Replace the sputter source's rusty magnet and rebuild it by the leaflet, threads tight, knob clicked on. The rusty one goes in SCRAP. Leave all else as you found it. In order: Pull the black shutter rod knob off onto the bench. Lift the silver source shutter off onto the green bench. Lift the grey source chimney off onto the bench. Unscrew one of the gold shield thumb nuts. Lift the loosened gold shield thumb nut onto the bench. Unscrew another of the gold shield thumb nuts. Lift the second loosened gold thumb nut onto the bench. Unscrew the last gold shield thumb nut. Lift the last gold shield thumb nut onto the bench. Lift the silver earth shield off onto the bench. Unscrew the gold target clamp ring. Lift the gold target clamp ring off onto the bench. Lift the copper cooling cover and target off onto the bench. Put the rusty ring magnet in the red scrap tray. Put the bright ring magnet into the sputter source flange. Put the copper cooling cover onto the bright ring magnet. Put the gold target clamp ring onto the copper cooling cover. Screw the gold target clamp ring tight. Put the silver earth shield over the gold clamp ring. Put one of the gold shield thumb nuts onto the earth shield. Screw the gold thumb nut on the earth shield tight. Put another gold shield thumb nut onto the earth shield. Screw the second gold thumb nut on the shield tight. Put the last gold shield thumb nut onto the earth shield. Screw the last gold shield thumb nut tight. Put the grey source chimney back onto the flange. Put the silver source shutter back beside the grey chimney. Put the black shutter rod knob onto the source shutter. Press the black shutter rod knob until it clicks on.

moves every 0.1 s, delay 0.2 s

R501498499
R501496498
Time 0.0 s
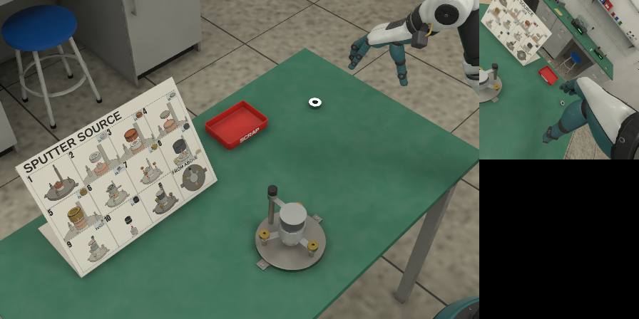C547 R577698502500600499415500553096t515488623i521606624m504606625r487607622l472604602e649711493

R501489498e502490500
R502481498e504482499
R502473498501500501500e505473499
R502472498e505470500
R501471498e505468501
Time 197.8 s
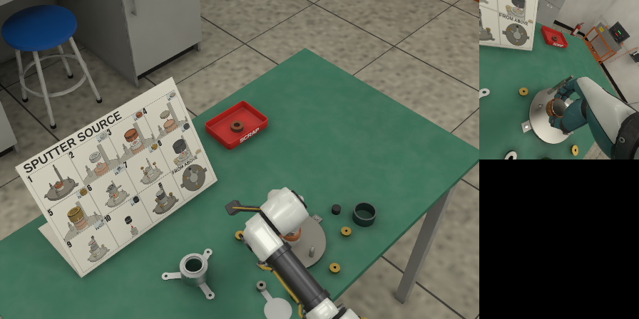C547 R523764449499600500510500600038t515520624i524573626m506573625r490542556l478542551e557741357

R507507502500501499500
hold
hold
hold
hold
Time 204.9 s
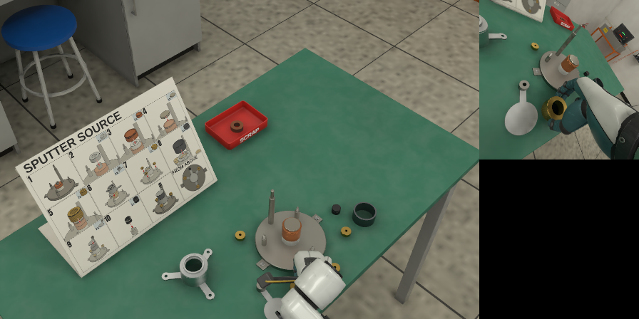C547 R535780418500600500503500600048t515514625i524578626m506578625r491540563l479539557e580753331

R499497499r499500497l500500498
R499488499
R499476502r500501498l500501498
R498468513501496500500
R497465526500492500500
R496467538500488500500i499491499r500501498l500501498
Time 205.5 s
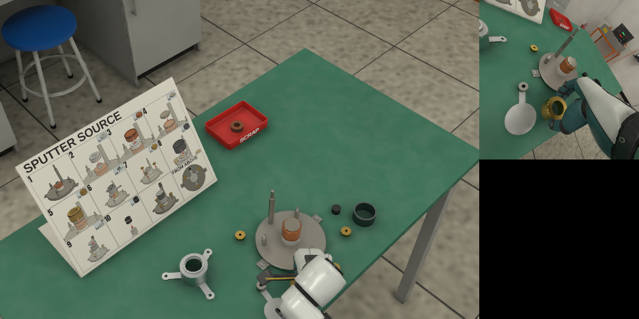C547 R535776419500600500503500600048t515514625i524577625m506577625r490540558l479540553e579753332

R494469547500486500500
R494471549500485500500
R494473547500486500500r499502499l500501500
R495481541501487500500
R496492532501490500500
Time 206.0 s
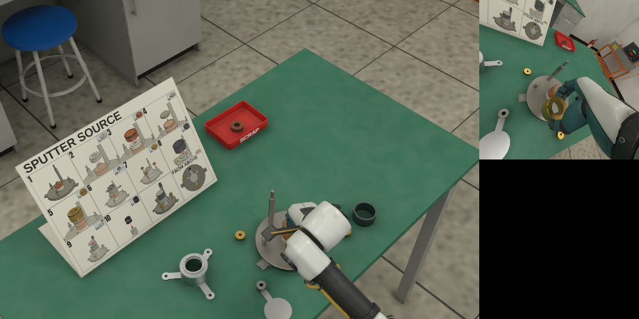C547 R532761439500600499481501598048t515514625i524577625m506577625r490542556l478541551e581743355

R498504518501494500500
R499511506
R499509499
R499503498
hold
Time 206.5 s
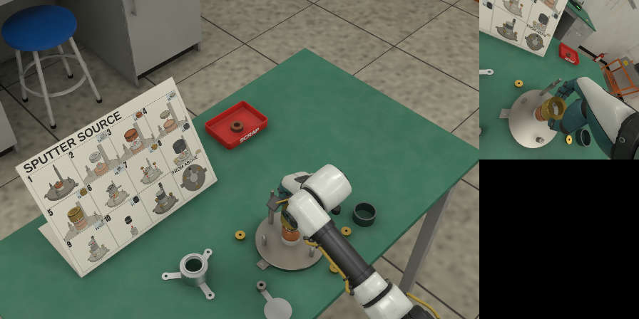C547 R531759454500600500467500594048t515514625i524577625m506577625r490543556l478542551e577737365

hold
hold
R500498499
R501500499
R501502498
R500503498
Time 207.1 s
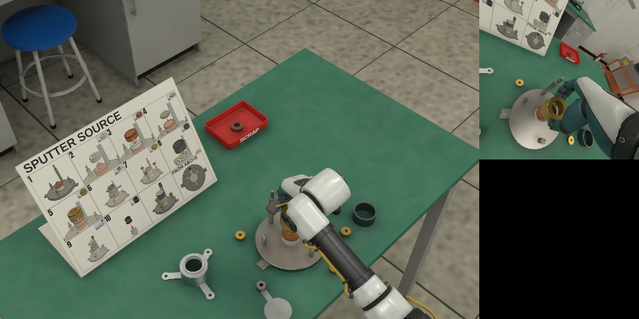C547 R531761453500600500467500594048t515514625i524577625m506577625r490543556l478542551e577737364

R500503498
R500503499
R500503499
R500498499
hold
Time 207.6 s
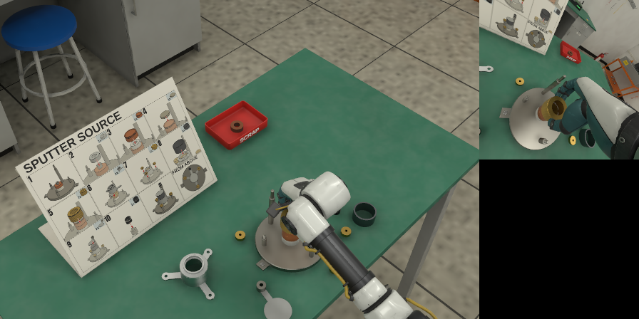C547 R531763454500600500467500594048t515514624i524577625m506577625r490543556l478542551e577738364

R500498499
hold
hold
hold
hold
R500498498500499501500
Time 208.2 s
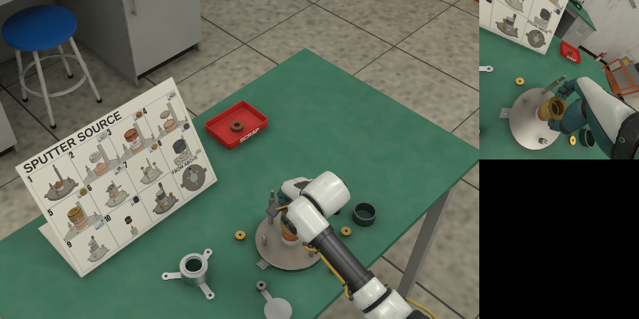C547 R531763454500600500467500594048t515514624i524577625m506577625r490543556l478542551e577738364

hold
R500499498
R500499497
hold
R501499497
hold
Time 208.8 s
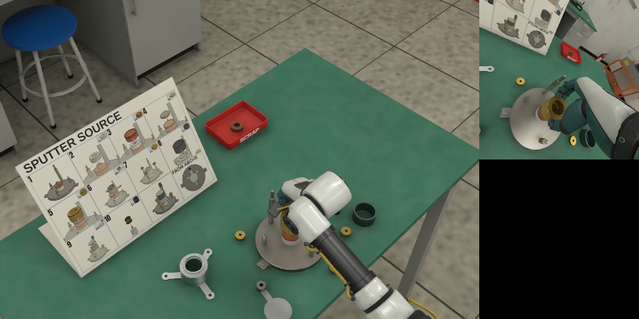C547 R531763453499600500466500594048t515515624i524578625m506578625r490543556l478542551e578738364

R501496499
R501496500
R500497501
R498497500
R497498499
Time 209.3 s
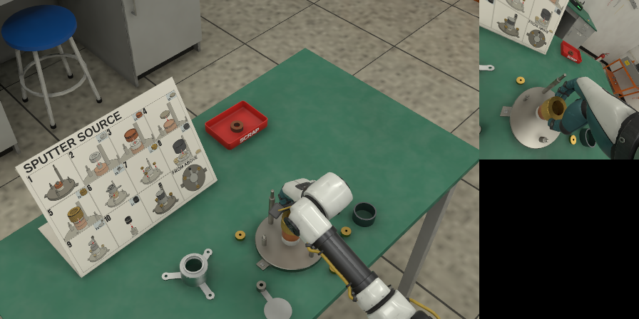C547 R531763453499600500466500594048t515514624i524578625m506578625r490543556l478542551e579738364

R498498498
R499498496
R500497496
R502498497
R503497498
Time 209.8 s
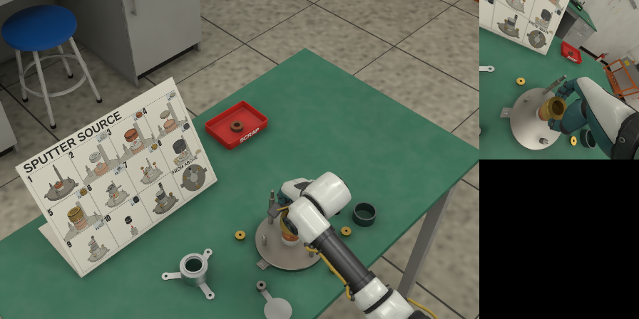C547 R531763453499600500466500594048t515515624i524578625m506578625r490543556l478542551e578738363

R502497500
R501498500
R499500500
R498502499
R498502499
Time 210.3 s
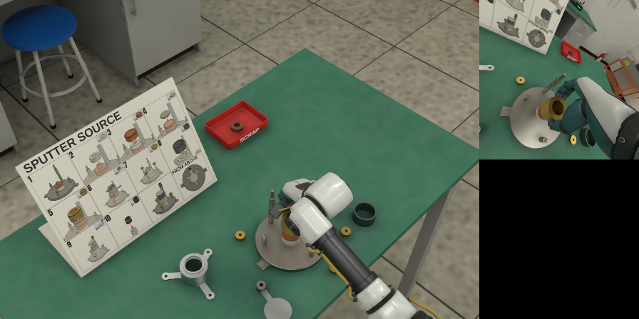C547 R532763453499600500466500594048t515515624i524578625m506578625r490543556l478542551e579738363

R500502498
R500502498
R500503498
R500503499
R500502499
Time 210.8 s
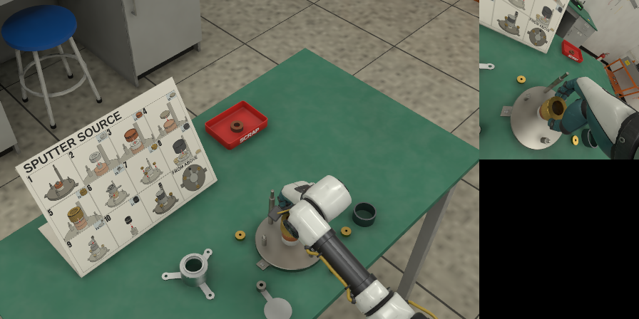C547 R531766453499600500466500594048t515515624i524578625m506578625r490543556l478542551e578738363

R500502499
R500501498
hold
Rt500518497
R500499499
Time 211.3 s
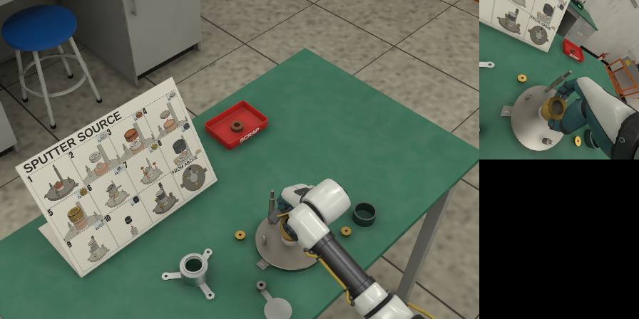C547 R531768453499600500466500594048t515515624i524578625m506578625r490543556l478542551e578739362

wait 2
R500499499500511500500
R500499499500528500500
R500499498500540500500
R500499498500544500500t500517497
R500498498500533499500t500508499i499496500m500495499
R500498497500516499500t501500500i500501500m500500501
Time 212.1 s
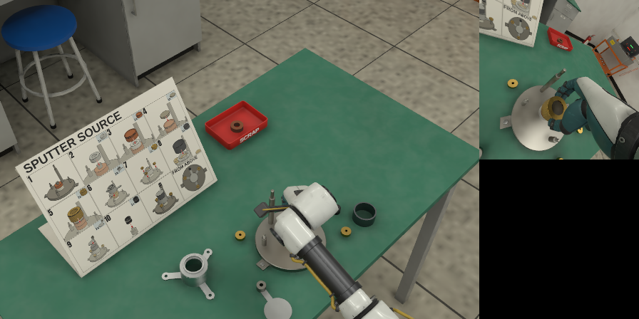C547 R531768453499600500499500600048t515515624i524578625m506578625r490543556l478542551e570740360

Rt501498500i500502500m500502500
Rt501496500i500504500m500504500
R500497498t500493500i500507500m500507499r500498502l500499502
Rt500495500r500499504l500499503
Ri499503500r500497504l501498505
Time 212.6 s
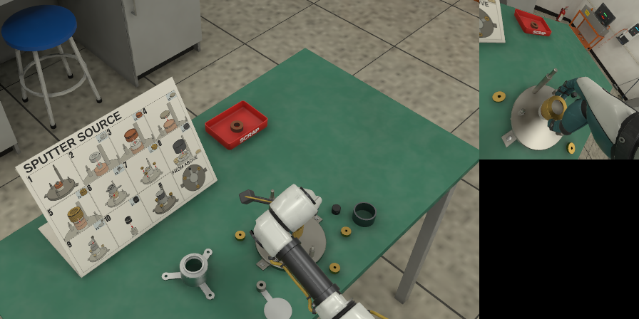C547 R531768453500600500528500596052t515513624i524580626m506580626r490543556l478542551e562740360

Rr500499506l501499503
R502499497r500500504
R510501488m500499500r500500504l500500502
R517503478t500501500
R516502471r500500502
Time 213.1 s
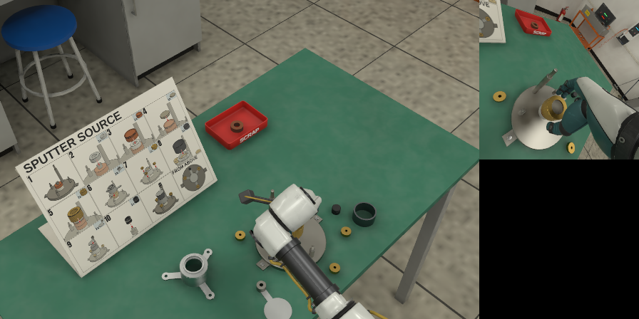C547 R531768453500600500528500596064t515507624i523586626m506587625r490541563l478540556e562740360

R508501467i500495500l500500501
R494499467i500491500r500500501
R480499471i501490500l501500501
R469498483i502492500
R464499496l501499501
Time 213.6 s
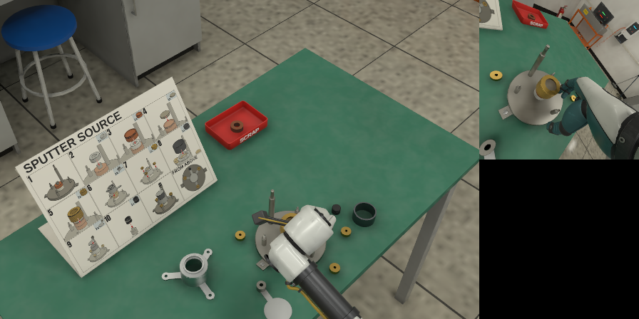C547 R537769439500600501529499596064t515508624i522590625m506586625r490540566l478540558e571746350

R466499509
R470500517i500503500
R480501528i500504500m502509501
R494502534m502513501
R510503532m501514501
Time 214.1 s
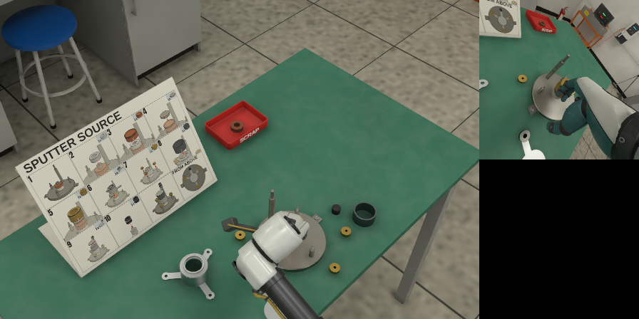C547 R521768437500600501529499596056t515508624i524582625m505576624r490540566l479539559e555745349

R522502524m500513501
R530499511m499509501
R532498498m498503501
R529497490m498499501
R525498485m499495500
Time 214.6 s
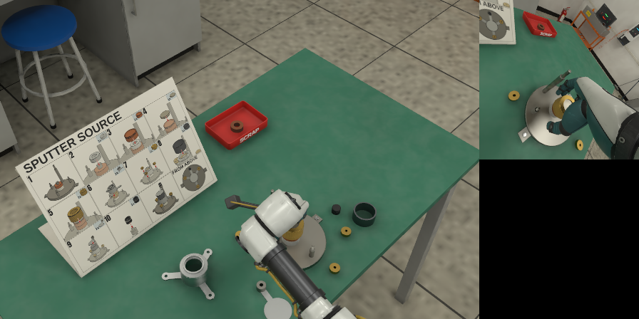C547 R526770451500600500528500596065t515508624i524585625m508593625r490540566l479539559e557741358

R517498477i498494501m499494500
R507498469i498492501m500495499
R493498467i499489501
R480498471i500488501
R470498484i501493500
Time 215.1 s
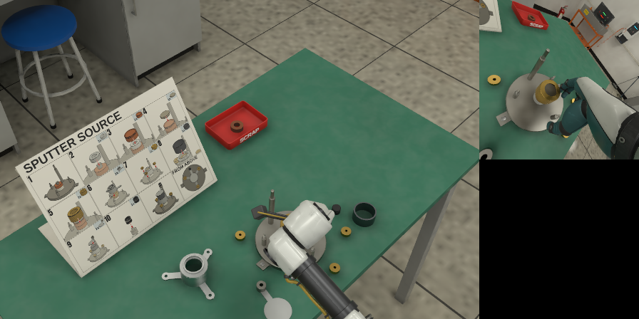C547 R538769443500600501528499596067t515508624i523593625m506587626r490540566l479539559e571745353

R465499497i502498500
R467499509i501503500
R471500517i501504500m502503501
R481501527m502508501
R494502533i500502500m502510502
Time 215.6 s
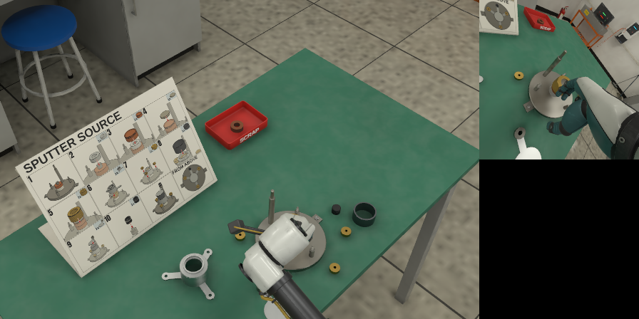C547 R526769435500600501529499596058t515508624i523581626m505581624r490540566l479539559e558747347

R510502531m501511501
R523501524m499511501
R530499511
R532497498
R530497490m498499500
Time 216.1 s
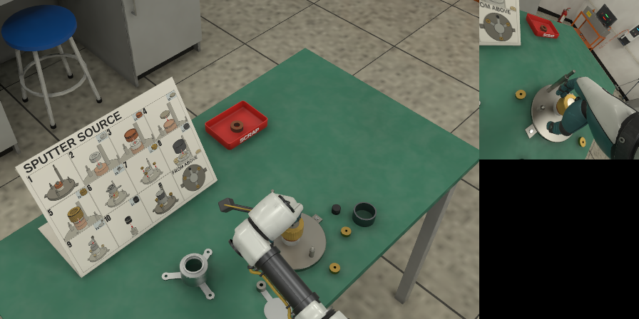C547 R522770450500600500528500596064t515508624i524586626m509589626r490540566l479539559e554740358

R526498485m499497500
R518499477i499494500m500495500
R508498469i499492500
R493498467i499490500m500497500
R480498471i501489500
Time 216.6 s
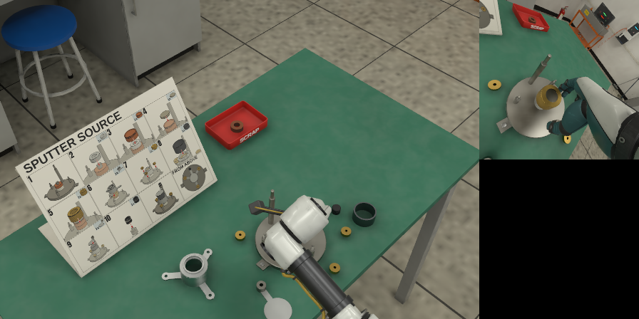C547 R537769446500600501528500596067t515508624i524593625m506589626r490540566l479539559e569744355

R470498484i502494500
R465499497
R467500508i500503500
R472501516
R482501526i500503500m502505500
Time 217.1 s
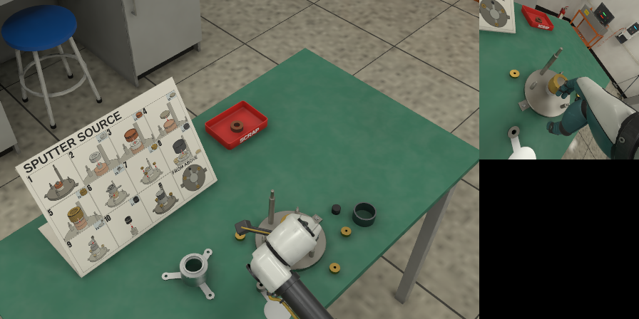C547 R527769435500600501529499596060t515508624i524582625m505585626r490540566l479539559e561747347

R494502532m502508500
R510501531m501510501
R523501524m500510501
R530499509m499508501
R532498495m498502500
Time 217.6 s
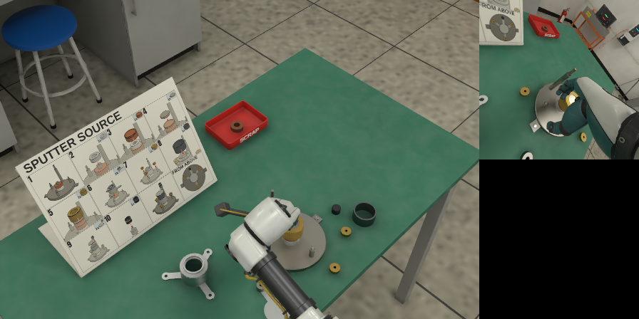C547 R519769447499600500528500596061t515508624i524585625m508583625r490540566l479539559e553741356

R531497487m497498500
R530498490m497495500
R524498509i498492501m499495500
R513498526i498491501m500496500
R492498524i500498500
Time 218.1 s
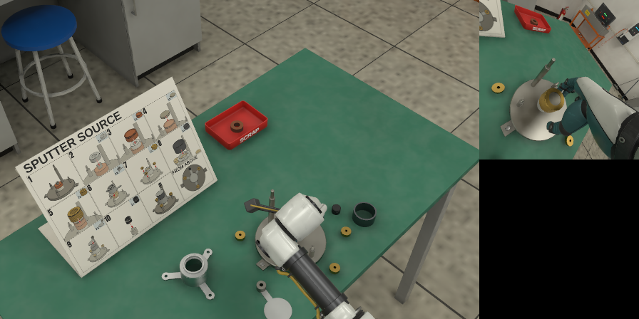C547 R535769448499600500528500596068t515508624i525592625m506590625r490540566l479539559e567743356

R474499512
R466498509i501502500
R467496508t509505501i500501500
R474496491t511509501
R487499473t506508501
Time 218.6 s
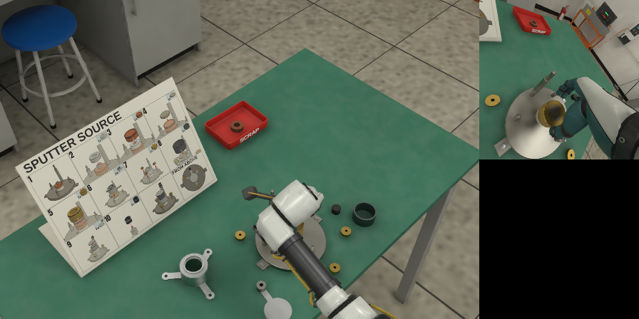C547 R531770457500600499528501596070t507501623i524585625m506586625r490540566l479539559e559738363

R508500472t500501500
R525498482t498499500
R534499487m499495500
R533499490m498490499
R526499508i497493500m499491499
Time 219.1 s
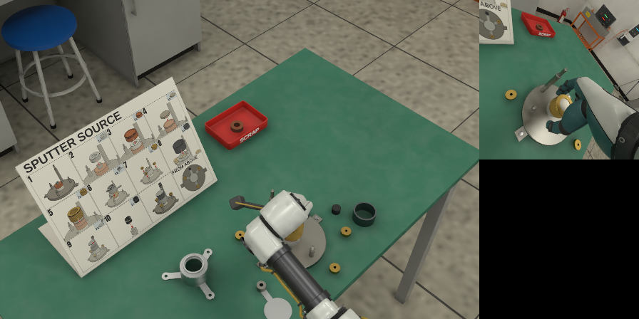C547 R528769450499600501527499596066t516509624i524587625m508594626r490540566l479539559e560742357

R512498526i498492501m500498500
R491498524i500498500m500501500
R474498512m500502500
R466498509i501501500
R467497509t507505501i500501500
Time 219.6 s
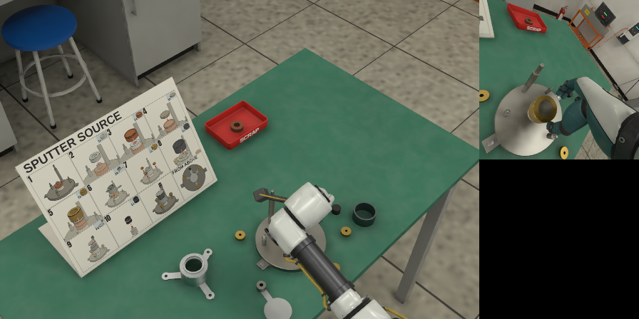C547 R537769456500600500528500596062t513507624i523584625m506584625r490540566l479539559e566739362

R475497491t509509501
R487498472t505507500
R508499471t500501500
R522497483
R520499493m498495500
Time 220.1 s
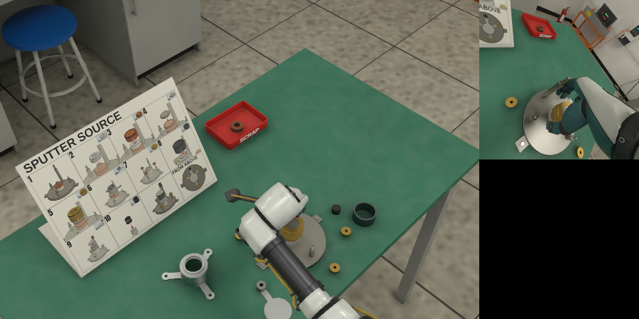C547 R524770453500600500528500596061t517509624i524585625m506586625r490540566l479539559e555739360

Rt499499500m497490500
Rm498490500
Ri498495500m499489499
R504499495i497494500m499488499
R516499490m499487499
